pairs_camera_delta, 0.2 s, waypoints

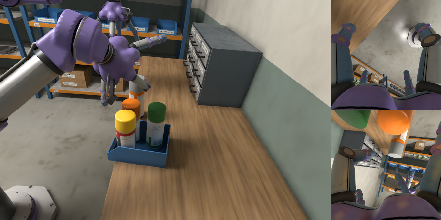R -103 -126 622, 25 6 97, -68 -70 22, 94, tips 0 -57 179, 145 0 158, 0 57 178, -145 0 158. L -241 -324 892, -10 81 58, 6 59 -81, 195, tips 0 110 179, 110 0 179, 0 -110 179, -110 0 179. Camera 1387, 10 -81 -58

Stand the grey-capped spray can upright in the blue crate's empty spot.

R: position x=-3 y=-22 z=+42 rotation rx=-8.0 ry=+2.3 rz=-2.4 thumb thumb_x=+0 thumb_y=+0 thumb_z=-1 index index_x=+0 index_y=+0 index_z=+0 middle middle_x=+0 middle_y=+1 middle_z=+0 ring ring_x=+0 ring_y=+0 ring_z=+0 | L: position x=+0 y=+0 z=+0 rotation rx=+0.0 ry=+0.0 rz=-0.1
